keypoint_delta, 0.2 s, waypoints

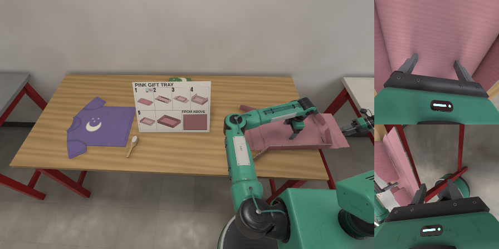R 874 1007 631, -71 71 -1, 71 71 -1, 56. L 548 963 629, 0 100 0, 1 0 -100, 95. Base. Camera 1777, -3 81 58, 100 4 0

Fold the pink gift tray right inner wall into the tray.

R495478501501501500501501501 L501516498499500496499500505 B500500500
